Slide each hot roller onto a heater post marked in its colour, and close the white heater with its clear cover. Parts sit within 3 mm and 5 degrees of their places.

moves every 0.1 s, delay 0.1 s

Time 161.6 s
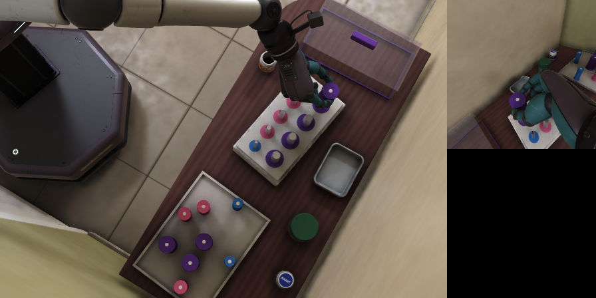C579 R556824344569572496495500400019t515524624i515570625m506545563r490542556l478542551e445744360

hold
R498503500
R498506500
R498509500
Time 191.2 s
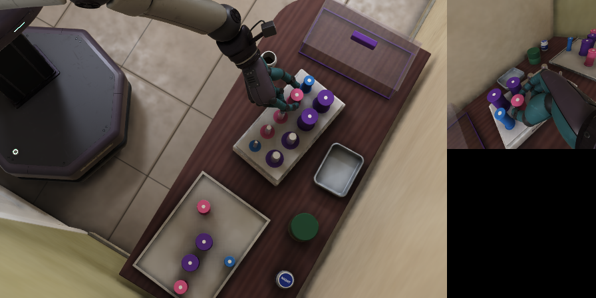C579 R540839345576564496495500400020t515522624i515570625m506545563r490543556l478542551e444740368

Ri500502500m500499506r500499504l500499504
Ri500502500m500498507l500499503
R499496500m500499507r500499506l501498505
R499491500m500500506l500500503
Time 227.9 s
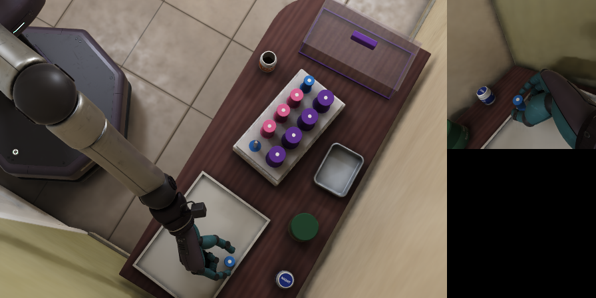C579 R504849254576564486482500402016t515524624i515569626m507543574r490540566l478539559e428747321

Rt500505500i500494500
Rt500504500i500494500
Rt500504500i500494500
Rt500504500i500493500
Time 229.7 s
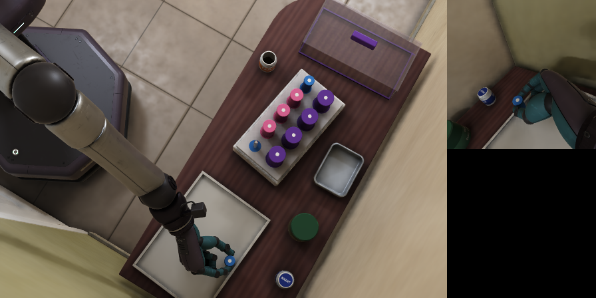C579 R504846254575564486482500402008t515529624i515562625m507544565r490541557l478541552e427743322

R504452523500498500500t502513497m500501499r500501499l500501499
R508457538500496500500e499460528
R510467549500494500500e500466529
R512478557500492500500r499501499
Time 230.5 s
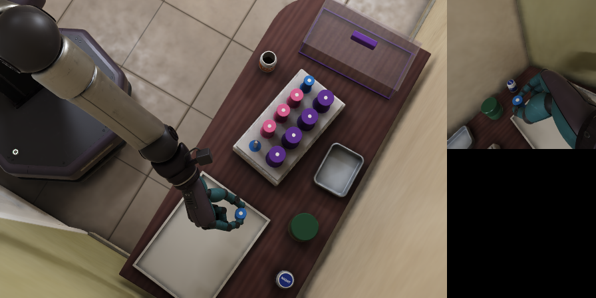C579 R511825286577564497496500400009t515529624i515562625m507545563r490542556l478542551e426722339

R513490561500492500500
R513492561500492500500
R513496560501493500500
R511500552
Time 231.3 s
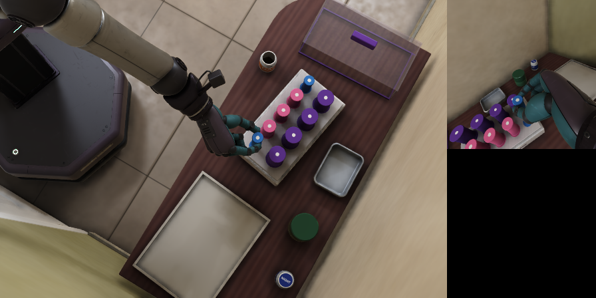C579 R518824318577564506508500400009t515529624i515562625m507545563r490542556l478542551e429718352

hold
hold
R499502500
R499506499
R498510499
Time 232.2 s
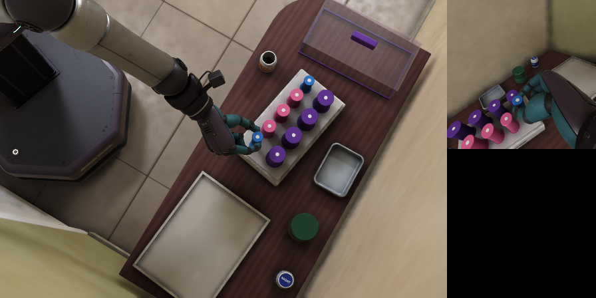C579 R518830319577564506508500400009t515529624i515562625m507545563r490542556l478542551e432723350

R499524500t500510498i501491498
R498518500t500503499i500497499
R498511500t500499500i500501500
R498505500t500496500i500503500
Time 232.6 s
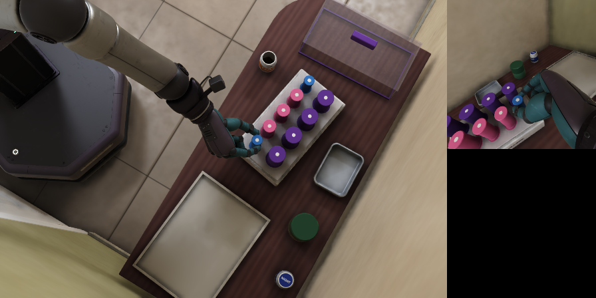C579 R518838319577564506508500400010t515528625i515563626m507545563r490542556l478542551e435729348

Rt500495500i500505500
Rt500495500i500506500m500500502r500500503l500498504
Rt500498500i500504500m500498507r500499503l500499503
Rm499499509r500498507l501498506
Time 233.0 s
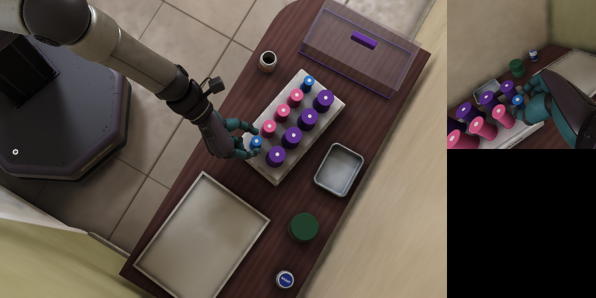C579 R518839319577564506508500400018t515523625i515569626m507544565r490542558l478541553e435729348

Rm499499507r500499504l501500503
R499496500m500500502r500499503l500500503
R499491500m500500502r500500502l500500502
R499483500m500500502
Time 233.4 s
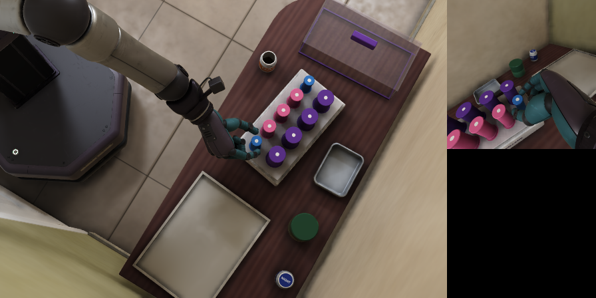C579 R518838319577564506508500400017t515524625i515570626m506543572r490541563l478540557e435729348

R500478502t500495500i500505500r500500502
R507478510500498501500t500483500i500517500r500500502l501500501
R516482519500494501500t500482500i500518500m500501501r500500502
R522488525499488502500
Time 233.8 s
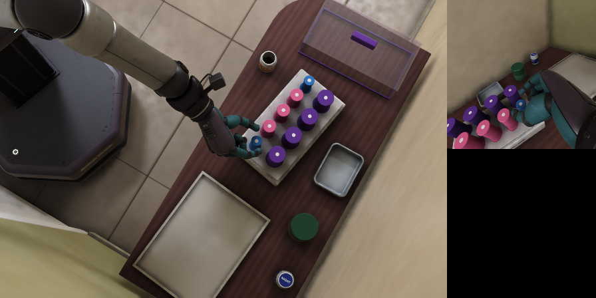C579 R520831321576565508511500401037t515511625i515583626m506543574r490541565l479540559e433724351

R524493525499483502500l500499501
R522497523498480502500
R521498522498479502500
R520499521498478502500
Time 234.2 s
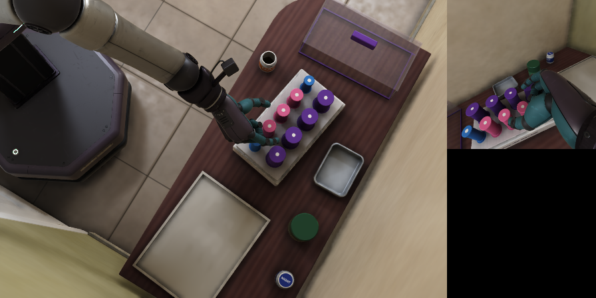C579 R528830329572566521529499404046t515505625i515588626m506544574r490540566l478539559e433725349

R520498522499478502500
R520499521499478503500
R520498521499479503500
R521499521498479503500
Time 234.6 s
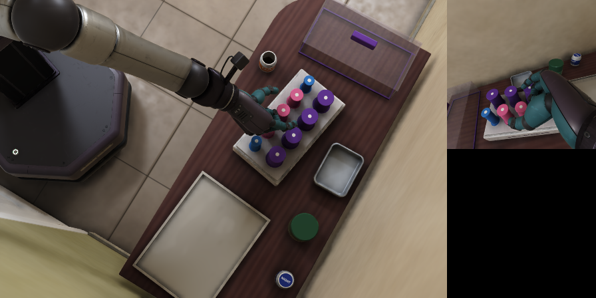C579 R535830338562569537553499415046t515505625i515588626m506544574r490541566l478539560e432728342

R521498522498478502500
R521498522498478502500
R521498521499478502500
R522498523499479502500
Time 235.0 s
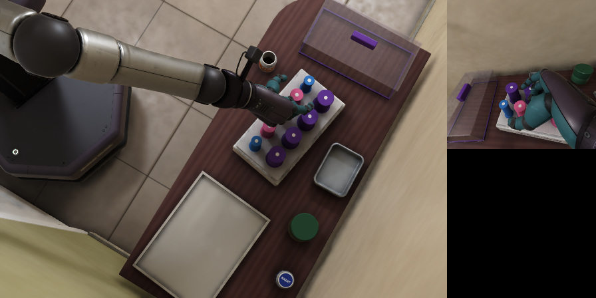C579 R542830346548572550573499432046t515505625i515588626m506544574r490541566l478539560e431736332

R523498524499480502500
R523497524499484501500
R521498522499489501500
R513498516
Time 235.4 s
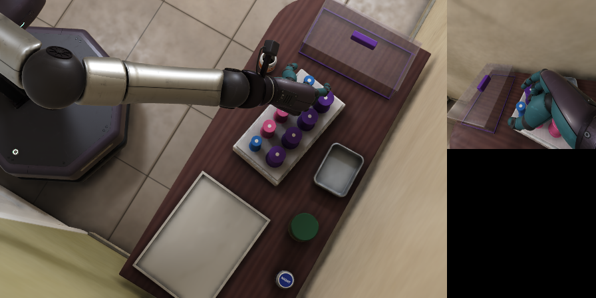C579 R551830356533574558587500451046t515505625i515588626m506544574r490541566l478539560e433749327

R506499509
hold
hold
hold
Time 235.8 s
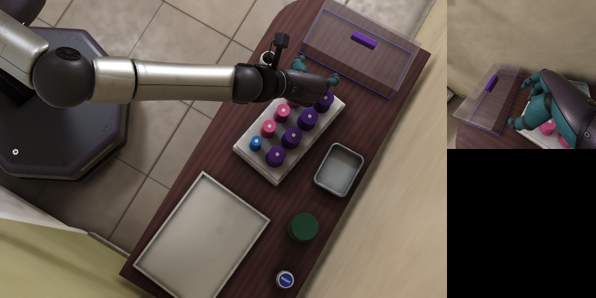C579 R553830358532575559588500452046t515505625i515588626m506544574r490541566l478539560e434750328

B500501500
B501509500
B504522500
B507538500
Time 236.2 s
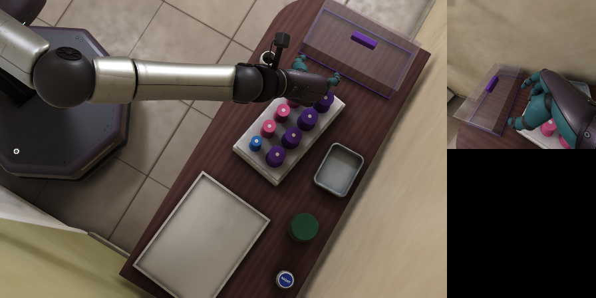C579 R555829359532574559588500452046t515505625i515588626m506544574r490541566l478539560e437750330

B508548500
B509552500
B508548500
B506539500
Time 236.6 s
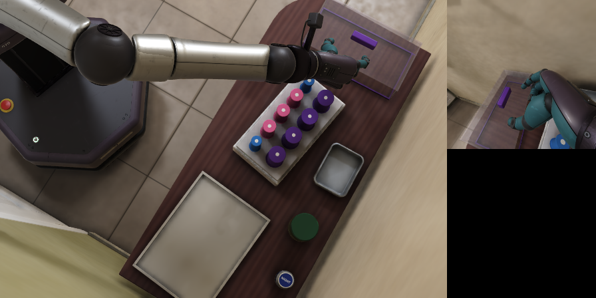C579 R575830373531575559588500452046t515505625i515588626m506544574r490541566l478539560e454750341

B504524500
hold
hold
R497498499
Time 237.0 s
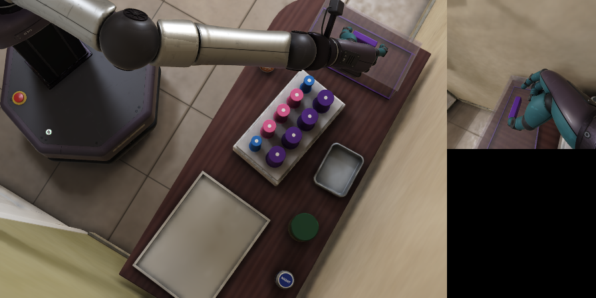C579 R578830374532574559588500452046t515505625i515588626m506544574r490541566l478539560e459750344

hold
hold
hold
hold
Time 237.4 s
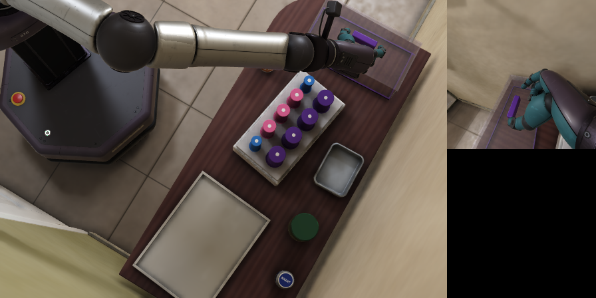C579 R578830374532575559588500452046t515505625i515588626m506544574r490541566l478539560e459750344

hold
R500508504
R503517508
R504526512
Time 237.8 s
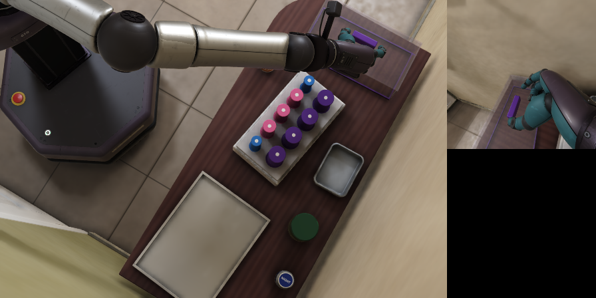C579 R579834376532574559588500452046t515505625i515588626m506544574r490541566l478539560e460752345

R505526511500500499500t500504500i500496500
R503519508
R501511505t500504500
R500503502t500504500i500496500
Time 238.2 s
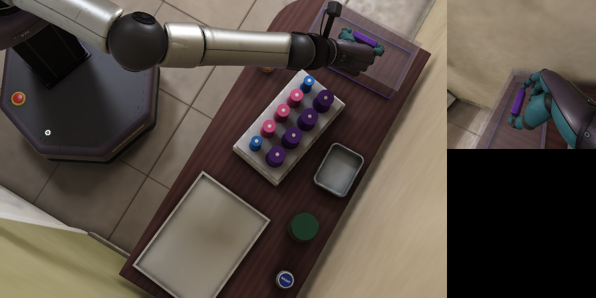C579 R580840378532574559588500452041t515509625i515585626m506544574r490541566l478539560e463758347

Ri500496500
Rt500503500i500501500
Rt500503500
R498498500t500499500i500499500
R498496500t501510499i501487499m500500498r500500499l501500499
R498493500t502522497i502475497m500500497r500500497l501500497
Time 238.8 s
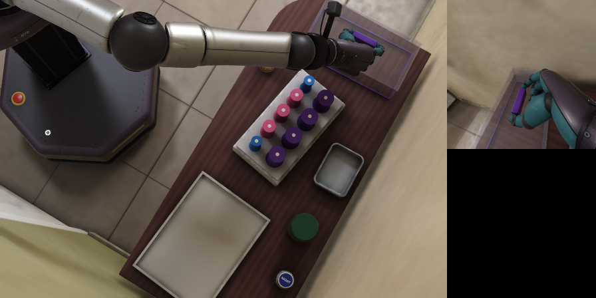C579 R580840379532574559588500452038t515511625i515585626m506544574r490541566l478539560e463759347

R498489500t502531493i503468493m500500497
R499478500t503531493m500500497r500500497
R499467499t504533492i503468492m500500497r500500497l501501497
R497452497500503500500m500500497
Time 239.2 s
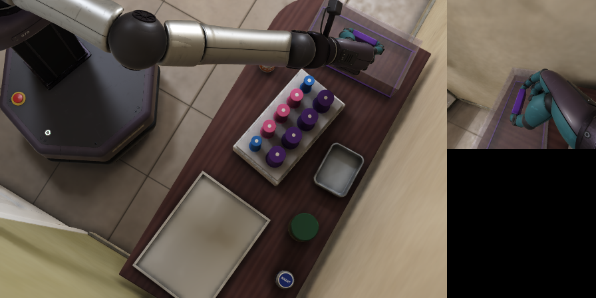C579 R580835379532574559588500452034t514513624i515582625m506544570r490540562l479539556e462754348

R493445496500506500500m500500497r500500497
R489447493500512500500m500500497r500501497l500500498
R485457491500518500500
R484468487500522500500m500500497r500501497l500500498
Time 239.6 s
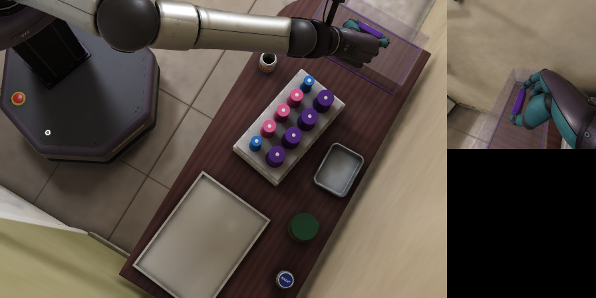C579 R579820377537574556583500445034t514513624i515582625m506544567r490541559l479540554e460734356

R483475486500524500500
R483479484500524500500
R482482484499524500500m500501498r500501499l500501499
R481484483499524500500
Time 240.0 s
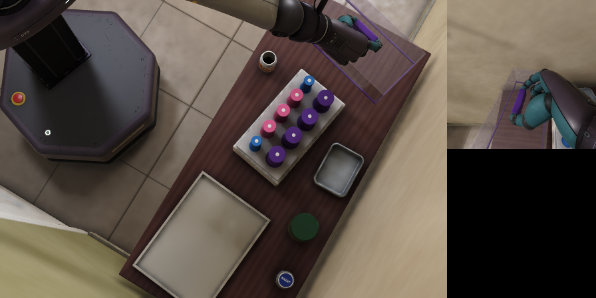C579 R573811371552574542562501422034t514513624i515582625m506544564r490541557l479540552e459719381

R481486483499524500500
R481487482499524500500
R481489483499524500500
R480491483499524500500
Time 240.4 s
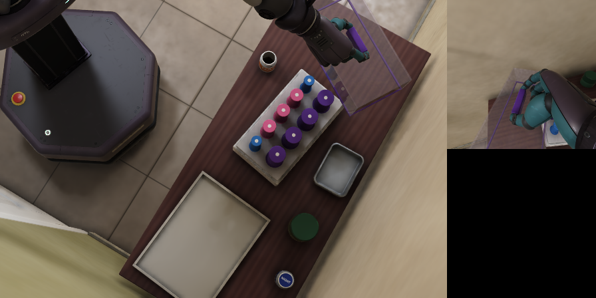C579 R567807364562574525537500407035t514513624i515582625m506545563r490542556l478541551e458719407

R480492484499524500500
R480493483499524500500
R481494483499524500500
R481496483499524500500
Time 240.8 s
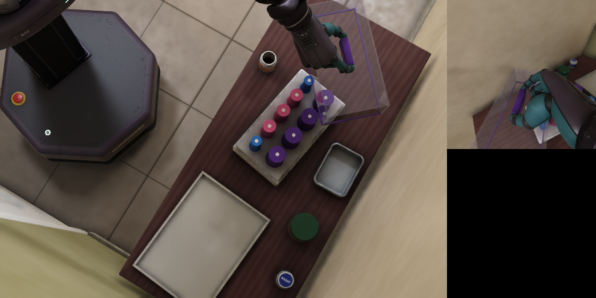C579 R562805358566574509513500401035t514513624i515582625m506545563r490542556l478541551e457731429

R481497484500524500500
R481499484499524500500
R481499483499524500500
R481500483499524500500
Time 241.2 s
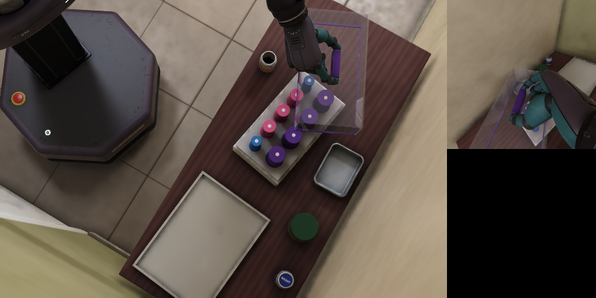C579 R556805351566574490484500401035t515513624i515582625m506545563r490542556l478541551e457746439

R480501482500524500500
R480502482500523500500
R480503481500523500500
R478504478500523500500
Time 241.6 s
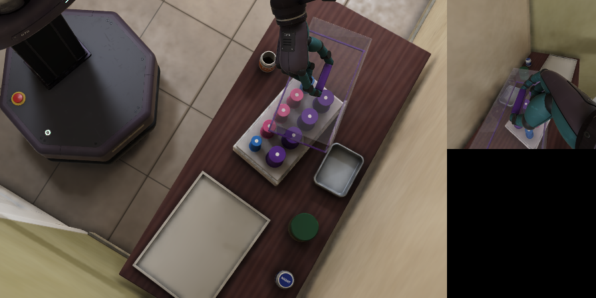C579 R549806344561574471457500410035t515513624i515582625m506545563r490542556l478541551e460757440

R475505475500522500500
R474506474500517501500
R477505477500510500500
R485502485
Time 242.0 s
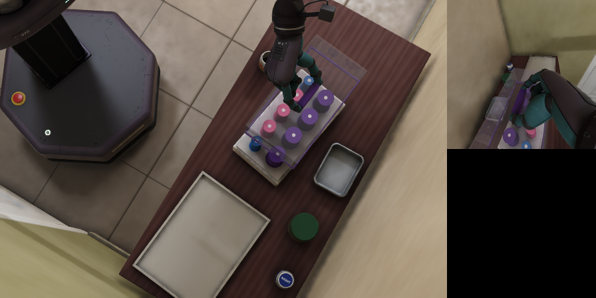C579 R540808334551574457436500423035t515513624i515582625m506545563r490542556l478541551e463761436

R492500493500501500500
hold
hold
hold
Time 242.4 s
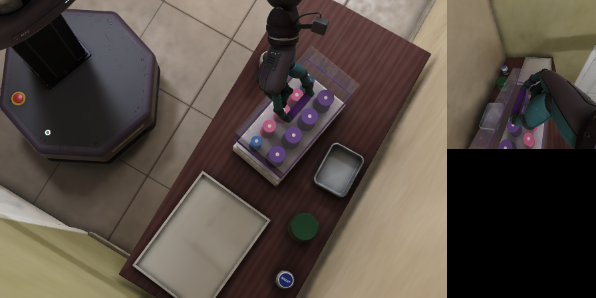C579 R539809332551574457435500424035t515513624i515582625m506545563r490542556l478541551e463761435

R498505501
R498513500
R499521500
R499524500
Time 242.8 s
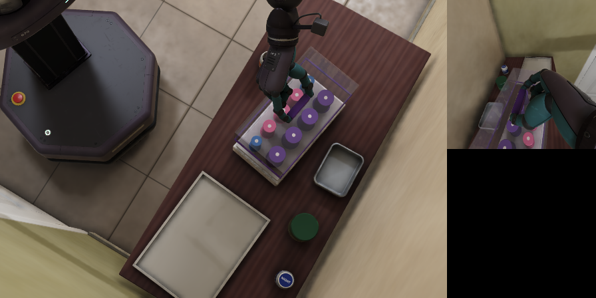C579 R539812332551575457435500424035t515513624i515582625m506545563r490542556l478541551e463763435

R499526500
R498527500
R498525500
R498522500
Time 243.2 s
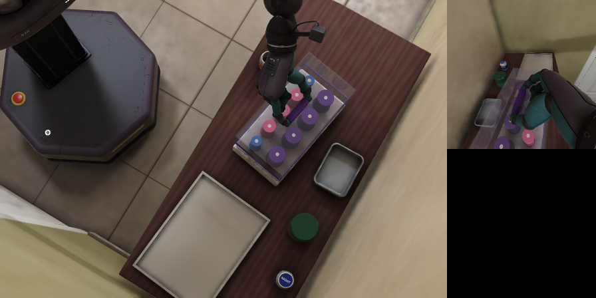C579 R539821332551574457435500424035t515513624i515582625m506545563r490542556l478541551e464769435

R498516500
R498512500
R498508501
R498507501
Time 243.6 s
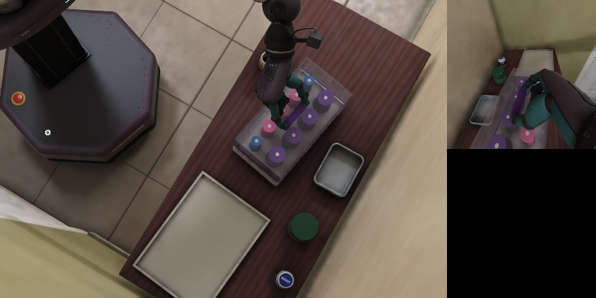C579 R539828332551574457435500424035t515513624i515582625m506545563r490542556l478541551e464772434

R498506501
R499505500
hold
hold
